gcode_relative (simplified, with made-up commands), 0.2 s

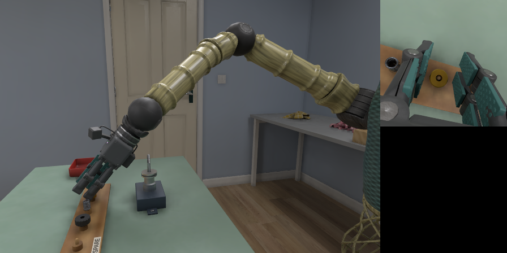R 1018 -161 51, 65 -2 -76, -1 -100 1, 39. Camera 931 462 313, -28 -94 -19, -96 28 0

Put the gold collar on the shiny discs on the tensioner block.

G91 G1 X-0.7 Y0.1 Z-0.5 A0.0 B0.0 C0.0 S33.3
